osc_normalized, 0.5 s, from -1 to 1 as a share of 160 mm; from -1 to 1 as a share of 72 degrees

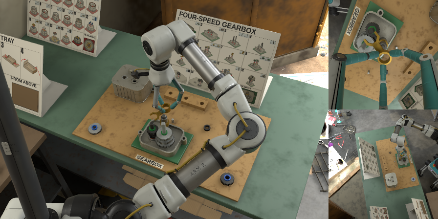R 556 -289 170, 0 -1 -100, 90 -43 1, 26, tips 0 -16 198, 18 11 199, -18 10 199. Base. Camera -278 -378 1157, 64 7 -77, 3 -100 -7

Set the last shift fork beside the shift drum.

[-0.005, 0.015, -0.085, 0.000, 0.000, 0.000, 0.87, 0.000, 0.000, 0.000, 0.000, 0.000, 0.000, 0.000, 0.000, 0.000, 0.000, 0.000, 0.000]
